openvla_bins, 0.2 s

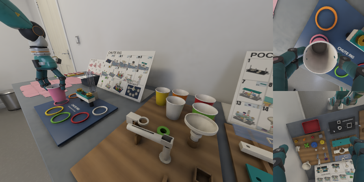R 358 -8 -231, 0 91 40, -70 -29 66, 126, tips 0 -75 146, 12 74 147, -12 74 147. L -408 -20 455, 1 91 41, 99 4 -10, 58, tips 0 42 146, 12 -32 147, -12 -32 147. Base. Head 46 24. Camera 268, 0 -91 -41

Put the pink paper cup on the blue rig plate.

128 128 128 128 128 128 255 128 128 128 128 128 128 128 128 128 128 132 130 128 128 128 111 128 128 128 128 128 128 128 128 128 128 128 128 128 128
